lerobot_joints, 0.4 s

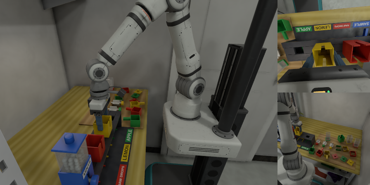R joints -29 19 117 0 44 28, 452 216 175, 0 0 -100, -1 100 0, 59. Torso joints 504. Base. Camera 275 688 549, 6 -90 -43, -100 -8 2
{"j1.pos": -28.8, "j2.pos": 18.9, "j3.pos": 117.5, "j4.pos": 0.1, "j5.pos": 43.7, "j6.pos": 28.3, "grip.pos": 54, "t1.pos": 504.0, "forward.pos": 0.0, "left.pos": 0.0, "turn_left.pos": 0.0}

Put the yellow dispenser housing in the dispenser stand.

{"j1.pos": -28.8, "j2.pos": 19.8, "j3.pos": 117.9, "j4.pos": 0.3, "j5.pos": 42.5, "j6.pos": 28.2, "grip.pos": 67, "t1.pos": 503.8, "forward.pos": 0.0, "left.pos": 0.0, "turn_left.pos": 0.0}
